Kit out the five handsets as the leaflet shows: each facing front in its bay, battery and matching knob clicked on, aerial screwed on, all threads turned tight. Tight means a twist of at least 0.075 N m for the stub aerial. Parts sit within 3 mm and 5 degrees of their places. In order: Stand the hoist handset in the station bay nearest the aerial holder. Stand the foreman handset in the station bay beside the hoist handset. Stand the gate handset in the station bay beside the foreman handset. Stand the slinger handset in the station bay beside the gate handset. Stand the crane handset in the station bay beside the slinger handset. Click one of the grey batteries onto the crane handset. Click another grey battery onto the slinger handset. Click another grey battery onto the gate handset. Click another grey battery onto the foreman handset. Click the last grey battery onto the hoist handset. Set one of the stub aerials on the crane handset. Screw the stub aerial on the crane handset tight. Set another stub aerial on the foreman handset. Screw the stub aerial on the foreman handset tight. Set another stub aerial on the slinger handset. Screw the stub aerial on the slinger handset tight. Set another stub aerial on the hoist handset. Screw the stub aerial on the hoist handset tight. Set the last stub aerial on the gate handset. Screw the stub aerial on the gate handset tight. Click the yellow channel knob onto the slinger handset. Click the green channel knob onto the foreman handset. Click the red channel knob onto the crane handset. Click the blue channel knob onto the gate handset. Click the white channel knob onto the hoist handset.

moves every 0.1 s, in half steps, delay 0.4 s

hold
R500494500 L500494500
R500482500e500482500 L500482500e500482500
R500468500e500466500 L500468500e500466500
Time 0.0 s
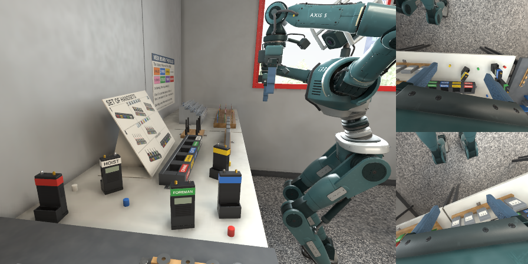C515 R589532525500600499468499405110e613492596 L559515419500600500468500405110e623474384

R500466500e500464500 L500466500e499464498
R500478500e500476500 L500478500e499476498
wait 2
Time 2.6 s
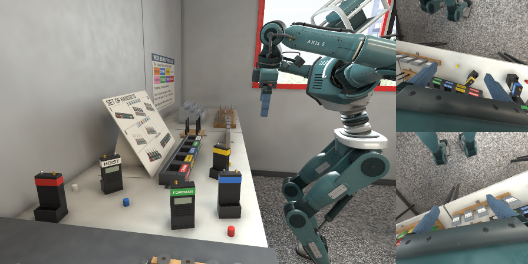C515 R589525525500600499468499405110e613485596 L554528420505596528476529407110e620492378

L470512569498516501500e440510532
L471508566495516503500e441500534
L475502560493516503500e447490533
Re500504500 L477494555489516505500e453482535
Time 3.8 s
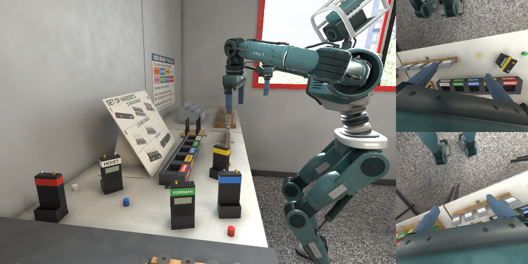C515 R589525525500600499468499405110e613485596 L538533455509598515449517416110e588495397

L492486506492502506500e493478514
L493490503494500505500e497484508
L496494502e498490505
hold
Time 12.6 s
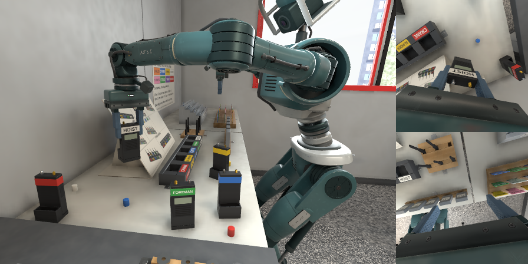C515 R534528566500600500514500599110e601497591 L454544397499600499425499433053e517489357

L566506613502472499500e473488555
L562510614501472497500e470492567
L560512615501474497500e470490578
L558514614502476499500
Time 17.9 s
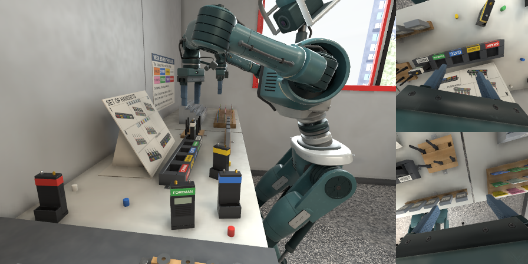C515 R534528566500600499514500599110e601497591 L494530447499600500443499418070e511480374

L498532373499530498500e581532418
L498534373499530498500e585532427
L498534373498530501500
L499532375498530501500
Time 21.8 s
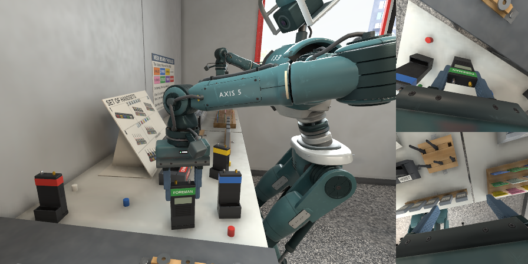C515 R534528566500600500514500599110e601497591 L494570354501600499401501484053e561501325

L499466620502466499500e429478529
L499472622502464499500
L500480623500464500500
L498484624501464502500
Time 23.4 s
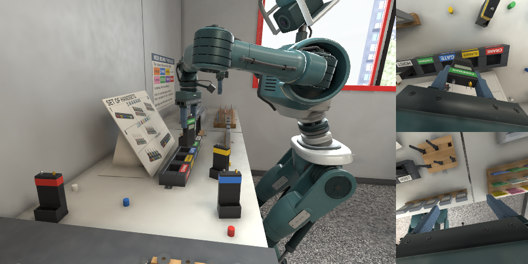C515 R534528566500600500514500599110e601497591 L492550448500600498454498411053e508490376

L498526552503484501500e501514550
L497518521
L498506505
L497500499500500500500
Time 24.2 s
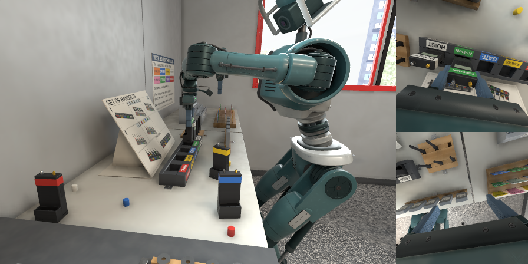C515 R534528566500600500514500599110e600498591 L492557481499600499486499401053e504493409

L498520501
L500524500
L502526499
L500526500
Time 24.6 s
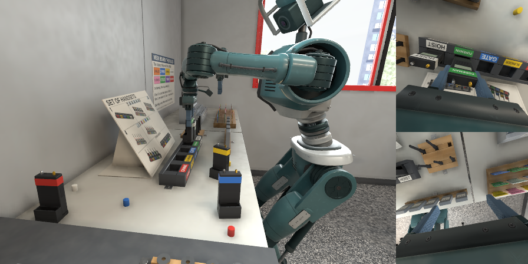C515 R534528566500600500514500599110e600498591 L492557481499600499486499401053e504494409

L500520500
L500512500
L500506500
hold
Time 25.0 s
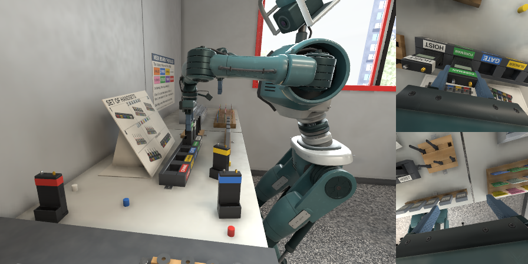C515 R534528566500600500514500599110e600498591 L491563481499600499486499401053e504497409

hold
L500502500500500500513
hold
hold
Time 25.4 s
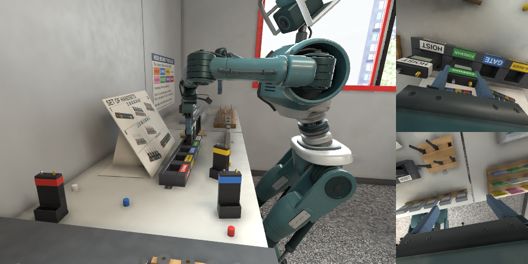C515 R534528566500600500514500599110e600498591 L491566481499600499486498401053e504498410

hold
L499484498
L499456498
L500428496
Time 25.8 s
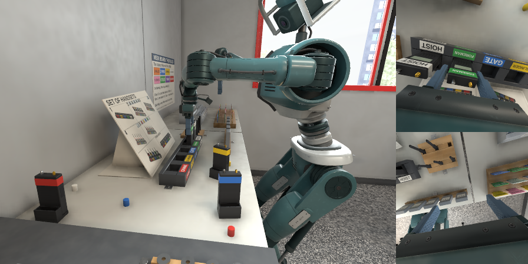C515 R534528566500600500514500599110e600498591 L491566482499600498486498401066e504499410

L502404490e503446488
L507400472500498500500e504442471
L514414445e505452445
L521438417499496498472e508466417
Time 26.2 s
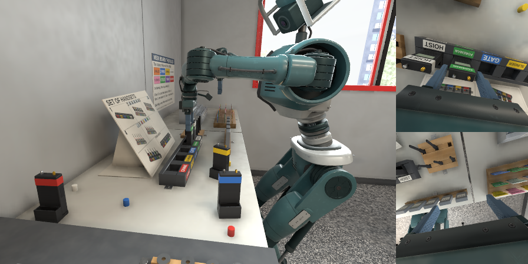C515 R534528566500600500514500599110e600498591 L491559481499600499486499401066e504496409

L527460397500494500500e512480397
L530482384500494500500e520488387
L532494379499494498500
L532502379
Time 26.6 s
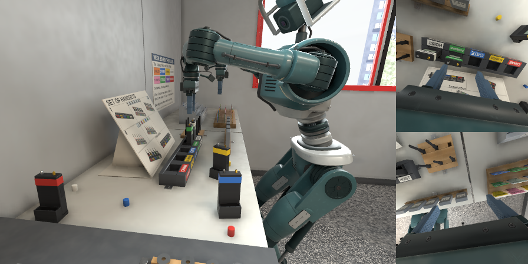C515 R534529566500600499514500599110e601498591 L494539473499600499488499401066e505485401

L532508379497496499500
L532512379497494499500
L532514379499494498500
L532518379499494498500
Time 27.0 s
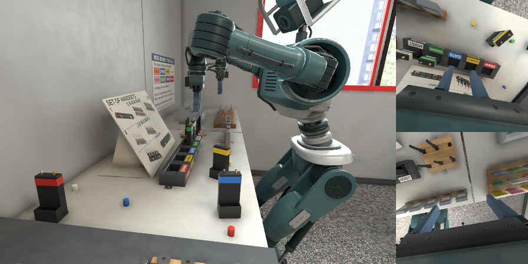C515 R534528566500600499514500599110e601497591 L501536447499600500492499400038e509482377

L532520379500494500500e600528402
L532520379498494501500e612530410
L533520381497494499500e620536422
L533524381499494498500e630538437
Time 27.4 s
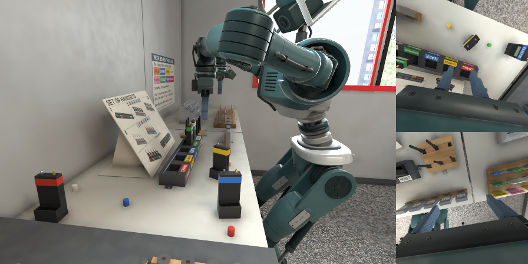C515 R534528566500600499514501599110e601497591 L508538421500600500496500400038e522487351

L531528382499494498500
L530534389497496499500
L527540401497496499500
L519544427
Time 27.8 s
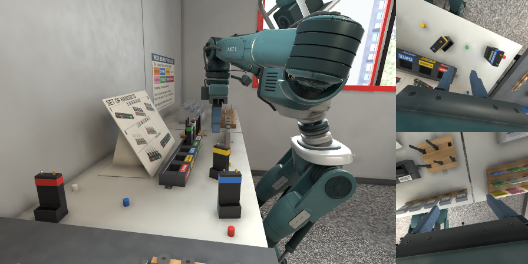C515 R534528566500600499514500599110e601497591 L515542395499600500500500400038e547494331

L510546460
L504536485
L502518495
hold
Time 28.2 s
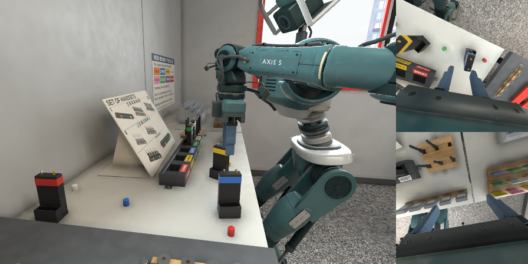C515 R534528566500600499514500599110e601497591 L521550373500600500504500400038e575501323

hold
hold
L498530501e498504501
L498560501e497504499
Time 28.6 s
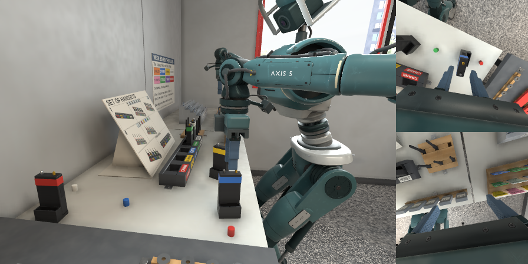C515 R534528566500600500514500599110e601497591 L522556369500600500503500400038e581502323

L498564501502500499500e494502501
L501552502
L501530502
hold
hold
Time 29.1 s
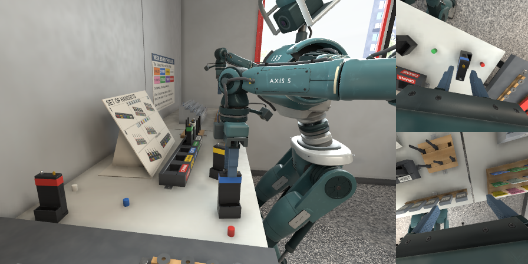C515 R534528566500600500514500599110e601498591 L522563369500600500504500400038e581502323

L500498500500500500461
hold
hold
hold
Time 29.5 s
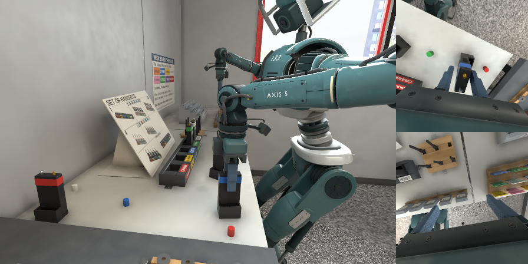C515 R534528566500600500514500599110e601497591 L522570369501600500504500400038e579502323

hold
hold
hold
hold
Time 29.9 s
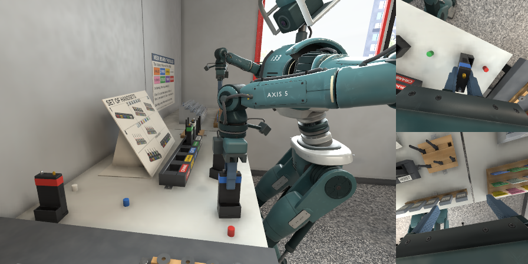C515 R534528566500600500514500599110e601497591 L522570369501600500504500400021e579502323

L497480508500504500500
L492462521500512500500
L482456551500528500500
L471460580500544500500
L462464599500554500500
L461470606500560500500
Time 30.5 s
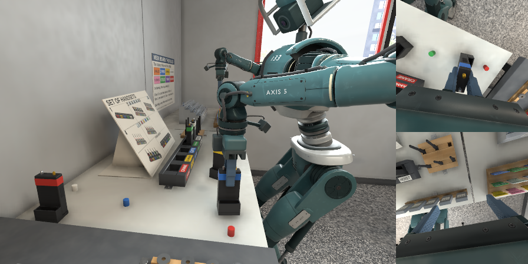C515 R534528566500600500514500599110e601497591 L522567370501600500501500400020e579502323

L461476611501562502500e368472557
L460480613501562502500
L459482612503562501500
L460484613502562499500
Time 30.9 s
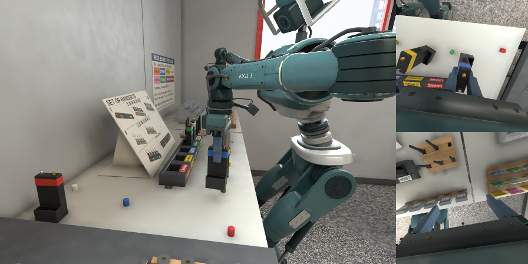C515 R534528566500600500514500599110e601497591 L515559389501600499467500406020e560499326

L460488613500562500500
L458490614501564502500e418482604
L458494612501564502500
L458496612501562502500
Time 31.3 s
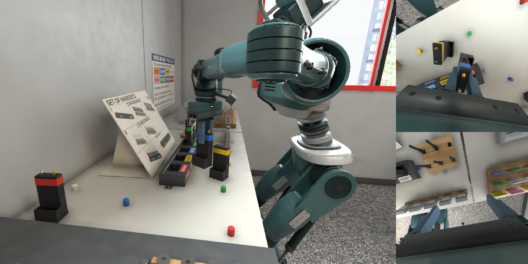C515 R534528566500600500514500599110e601497591 L506554413500600499427500432020e532494340

L460504609502560499500
L463510601502556499500
L473520574501542502500
L482524546501526502500
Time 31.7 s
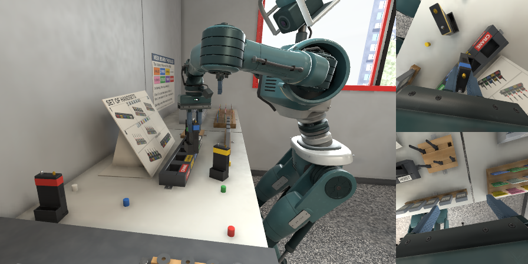C515 R534528566500600500514500599110e600498591 L496553438500600498403500474020e513491363

L491516518501512502500
hold
L499500498
hold
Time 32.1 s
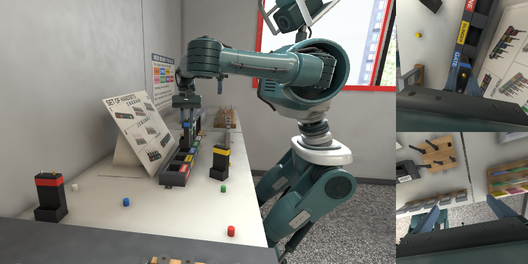C515 R534528566500600500514500599110e600498591 L490556458500600498401500511020e505493385

hold
L500506500
L500514500500498500500
L500520500
L500524500e499508503
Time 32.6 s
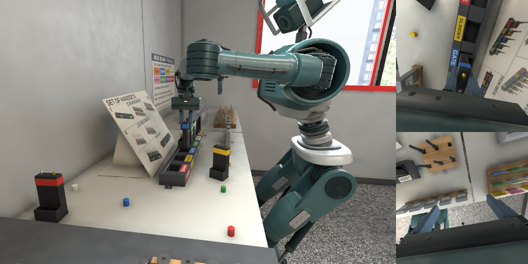C515 R534528566500600500514500599110e600498591 L489557459499600499401500514020e505495387

L500526500e499508503
L501524502e499510503
L500520500e500508500
L500514500
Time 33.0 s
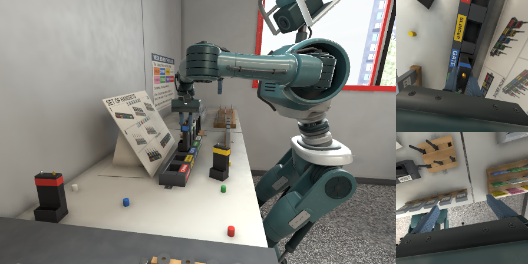C515 R534528566500600500514500599110e600498591 L489560459499600499401500513020e505496387

hold
hold
hold
L500504500500500500513
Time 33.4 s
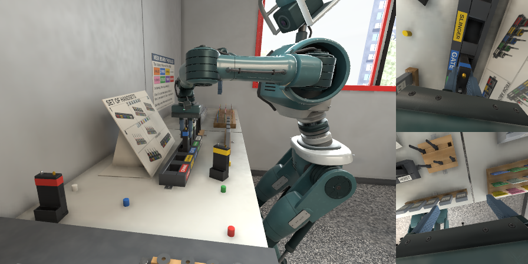C515 R534529566501600500514500599110e601498591 L489565459499600498401500513020e504498388

hold
hold
hold
L500484500
L500460500
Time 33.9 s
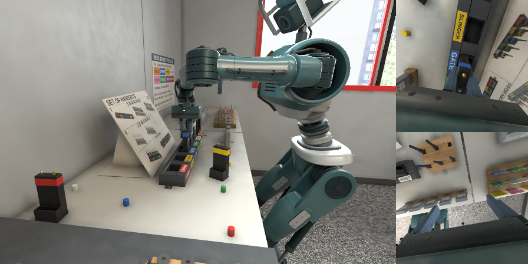C515 R534528566500600500514500599110e600498591 L489566459499600498401500513022e504498388

L503436496500502500500
L507420490500504500500
L517426475500508500500
L536448454500516500500e516468449
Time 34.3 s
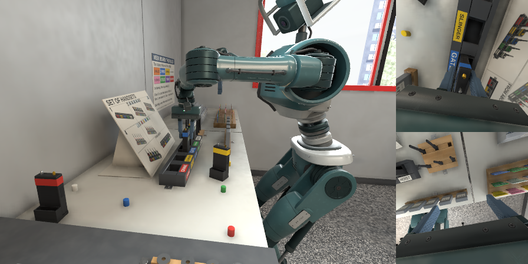C515 R534528566500600500514500599110e600498591 L489565459499600498401500513033e504498388

L553476433500524500537e523480427
L566498419500530500500e531498410
L573514411499532498500e538508407
L574522408499534498500
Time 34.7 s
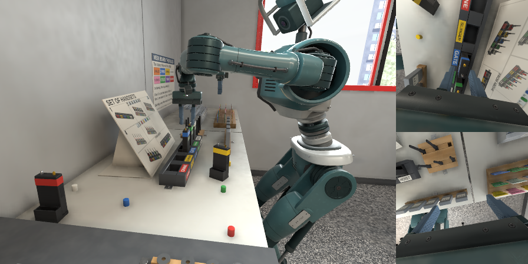C515 R534528566500600500514500599110e600498591 L491550456499600499401499516033e506491384

L571526412499532498500
L568528418499530498500
L555530434499524498500
L537528456499516498500
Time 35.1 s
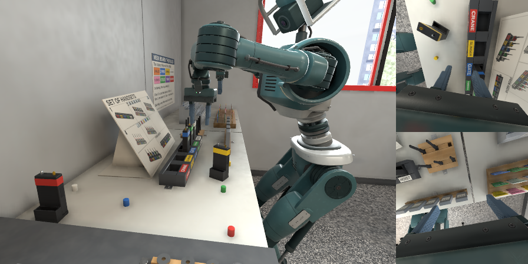C515 R534528566500600499514500599110e601497591 L505548440499600499407499537052e512489366

L519520475499508498500
L507508490500504500500
L502502499
hold
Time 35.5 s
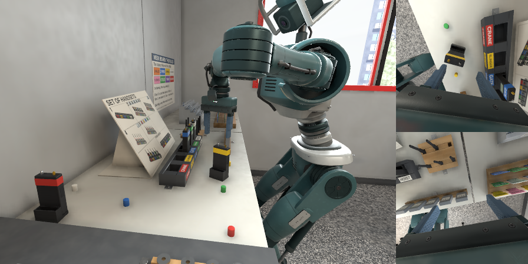C515 R534528566500600499514500599110e601498591 L519553422500600500417500556070e524494348

hold
L500530500
L500560500497498499500
L500564500
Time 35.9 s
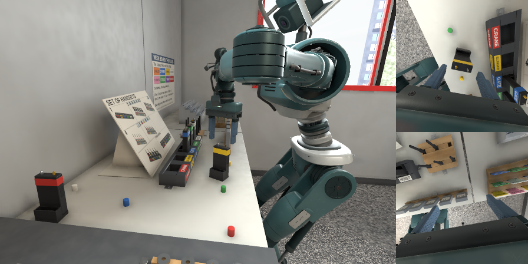C515 R534528566500600500514500599110e601498591 L522556419500600500420500560070e527495345

L500552500500500500500e496518502
L500530500
R500500500
hold
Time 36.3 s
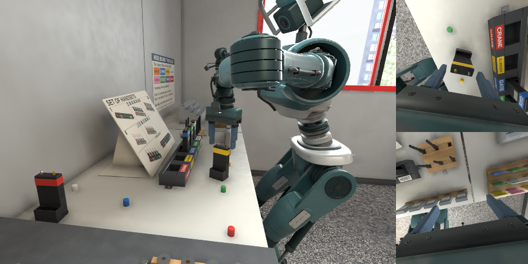C515 R534528566500600500514500599110e601498591 L522563419500600499420501559070e526499346

L500500500500500500460
L500500500500500500460
L500500500500500500460
L500500500500500500460
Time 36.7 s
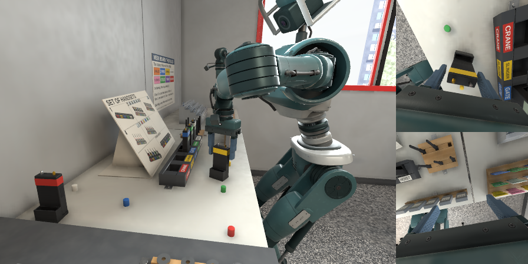C515 R534528566500600500514500599110e601497591 L522570419500600499420501559070e525501346

L500500500500500500490
L500500500500500500490
L500500500500500500490
hold
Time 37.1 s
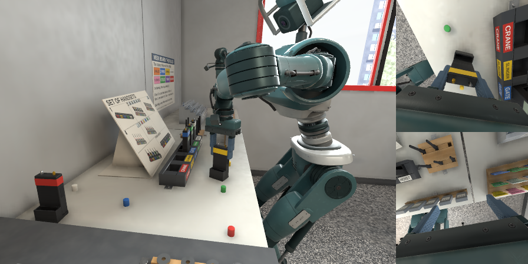C515 R534528566500600500514500599110e600497591 L522570419500600499420501559054e525501346

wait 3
L493476503500506500500
L482450508500516500500
L454438524500540500500
L425440537500564500500
L407450546500580500500
L402464550501586502500e460478556
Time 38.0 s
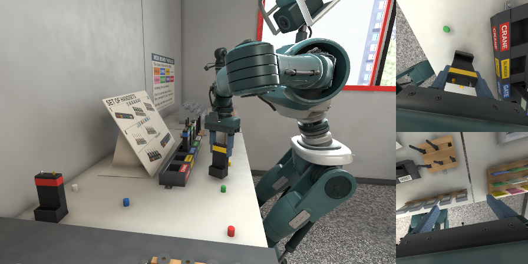C515 R534528566500600500514500599110e600497591 L520567420500600499422501562053e525500347

L404482549501584502500
L413498545501576502500
L437518531501556502500
L464528517501532502500
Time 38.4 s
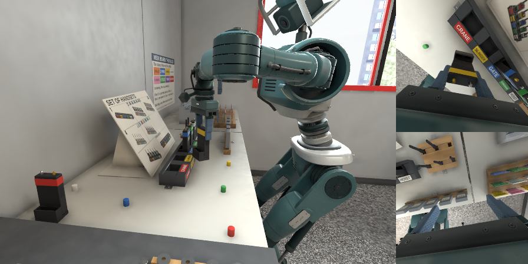C515 R534528566500600500514500599110e600497591 L503554428501600499462502592053e519495354

L486520507501514502500
L496508502
L500502500
hold
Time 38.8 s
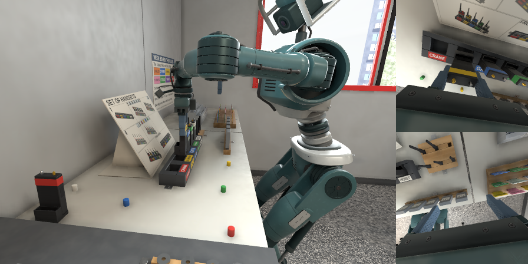C515 R534528566500600500514500599110e600497591 L487555436500600499510501600053e512494366

hold
L502504499
L504512498499500498500
L504520498
L501524502
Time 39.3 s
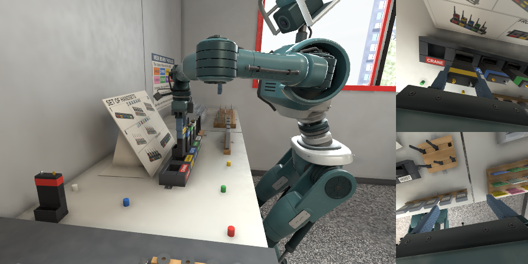C515 R534528566500600500514500599110e600497591 L486557437500600499513501599053e511496367

L501524502
L500524500
L500520500
L500514500
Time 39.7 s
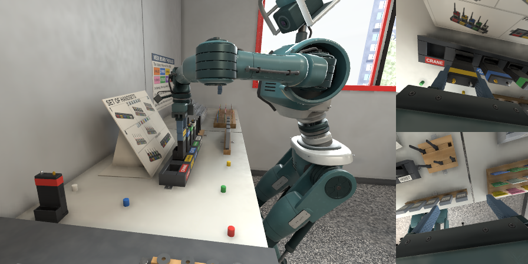C515 R534528566500600500514500599110e600497591 L487560437501600499513501599053e511497367

hold
L500502500
hold
hold
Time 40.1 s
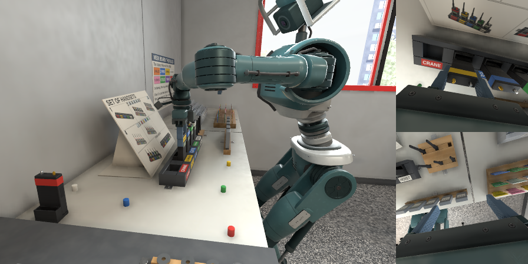C515 R534528566500600500514500599110e600497591 L486565437500600498513501599053e511500368

L500500500
hold
hold
hold
L500500500500500500513
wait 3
L500490500
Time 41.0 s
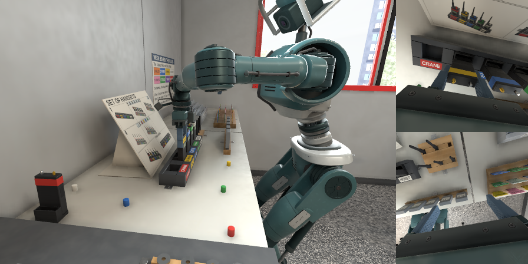C515 R534528566500600500514500599110e600498591 L486566437500600498513502599054e511500368

L500462500
L503430496
L506404489
L517394470
